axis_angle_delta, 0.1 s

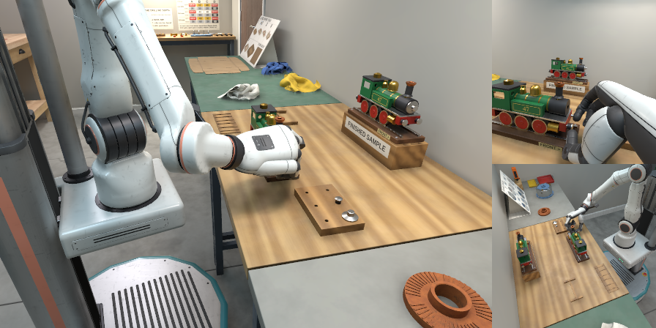R 395 -206 896, 46 47 -76, 89 -27 37, 9, tips 24 45 154, 25 89 157, 9 62 103, -14 58 90, -31 56 83. Base. Camera 39 -773 1260, 38 79 -48, 90 -43 1

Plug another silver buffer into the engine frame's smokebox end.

position: -0.1 -0.6 0.0; gripper: 0.9; thumb: 0.0 0.0 0.0; index: 0.0 -0.1 0.0; middle: 0.0 0.0 0.2; ring: 0.0 0.0 0.2; little: 0.1 0.0 0.1
